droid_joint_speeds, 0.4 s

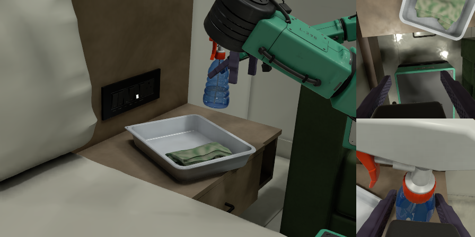R joints 98 61 -115 91 57 -36 52, 664 -329 183, 72 0 -70, 0 -100 0, 61. L joints 118 32 -86 112 119 -98 83, 388 40 315, 0 0 -100, 0 -100 0, 80. Torso joints 350. Camera -94 1007 624, 52 -77 -37, -82 -57 5

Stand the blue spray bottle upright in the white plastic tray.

[0.01, 0.00, 0.00, 0.01, 0.00, -0.01, 0.00, 0.36, 0.00, 0.00, 0.00, 0.00, 0.00, 0.00, 0.00, 0.00, 0.000]
